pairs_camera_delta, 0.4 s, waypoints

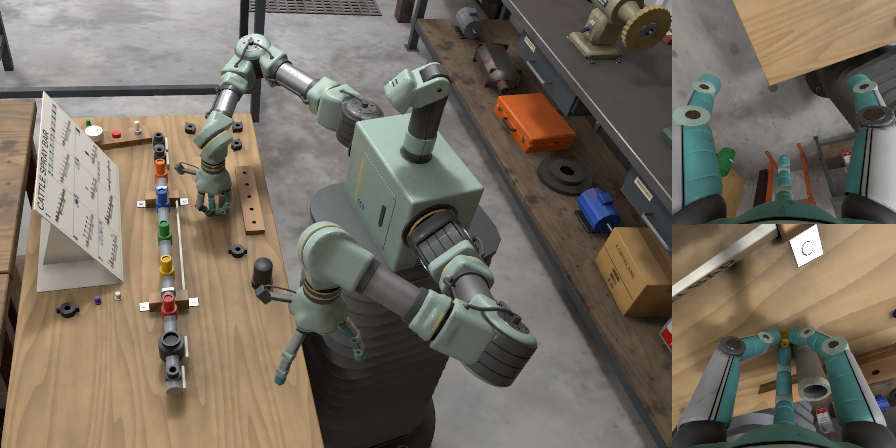R -327 -38 1766, -13 70 70, 67 -46 58, 11, tips 0 -13 147, 12 7 147, -11 7 147. L -41 207 1125, -13 70 70, -39 -69 61, 142, tips 0 82 147, 71 -41 147, -71 -41 147. Base. Camera 2154, 13 -70 -70

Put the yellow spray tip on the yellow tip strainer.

R: position x=+0 y=+0 z=+0 grip=-11 thumb thumb_x=+0 thumb_y=+7 thumb_z=-2 index index_x=-8 index_y=-4 index_z=-4 middle middle_x=+8 middle_y=-4 middle_z=-3 | L: position x=+0 y=+0 z=+0 rotation rx=+0.1 ry=+0.0 rz=+0.0 | base forward=+0 left=+0 turn_left=+0.0
